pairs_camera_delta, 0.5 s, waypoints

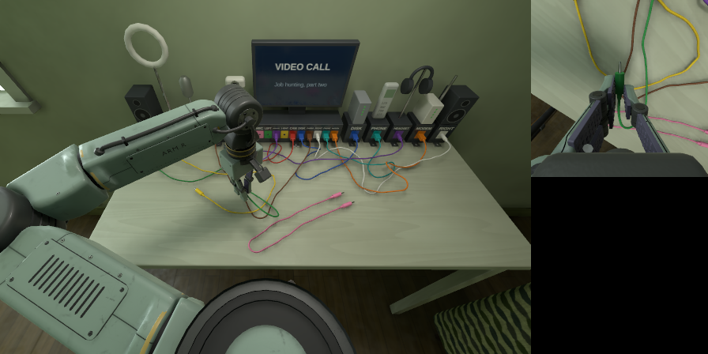R -56 33 598, -3 63 78, 74 -51 44, 11. Base. Head 0 50. Camera 571, 0 -65 -76

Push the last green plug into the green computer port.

position x=+49 y=-124 z=+111 rotation rx=+0.1 ry=+23.3 rz=+27.4 grip=-3 | base forward=+0 left=+0 turn_left=+0.0
